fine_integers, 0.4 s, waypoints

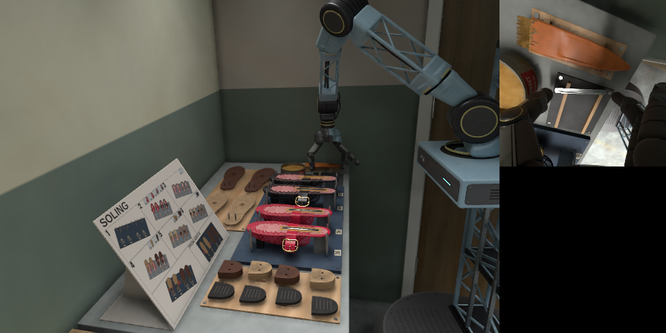R 444 -440 36, -1 1 -100, -99 -14 1, 109, tips 0 -67 176, 30 122 159, 0 65 178, -30 125 157. Camera 593 1146 604, 12 -94 -33, -99 -10 -6
44390,-43996,3557,-23675,20644,133,10889,0,-6728,17599,3034,12239,15910,0,6491,17815,-3034,12494,15679

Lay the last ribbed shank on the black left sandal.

44425,-44029,2908,-23684,20643,109,10965,0,-6769,17593,3034,12563,15591,0,6529,17812,-3034,12486,15687
